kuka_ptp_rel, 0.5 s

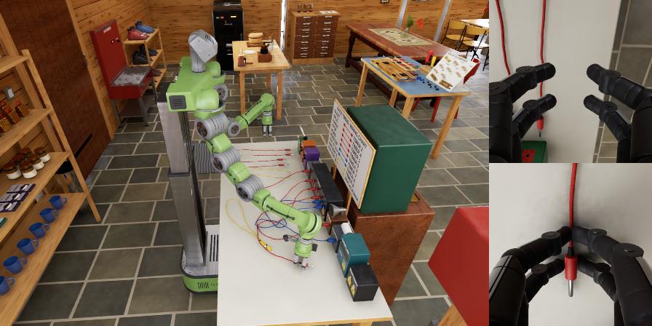R joints 45 27 18 51 136 123 25, 440 -565 815, -5 3 -100, 39 92 0, 0, tips 18 -4 148, 18 8 148, -18 14 146, -18 -14 145. L joints 34 -18 63 70 64 -153 -60, 399 412 903, 0 0 -100, 0 100 0, 30, tips 18 23 147, 18 -23 147, -18 -23 147, -18 23 147. Torso joints 728. Base. Camera 186 -1363 1918, 2 82 -57, 100 -5 -3

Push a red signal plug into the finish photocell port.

R: PTP_REL {A1 0.04, A2 -0.14, A3 0.09, A4 0.11, A5 -0.03, A6 0.07, A7 -0.08}
R: SET_thumb({thumb_x 0.0, thumb_y 31.2, thumb_z -24.9})
R: SET_index({index_x 0.0, index_y -41.6, index_z -37.9})
R: SET_middle({middle_x 0.0, middle_y -45.4, middle_z -31.0})
R: SET_ring({ring_x 0.0, ring_y 44.3, ring_z -30.3})
L: PTP_REL {A1 0.04, A2 -0.09, A3 0.07, A4 0.06, A5 0.05, A6 -0.04, A7 -0.01}
L: GRIP(30.1)
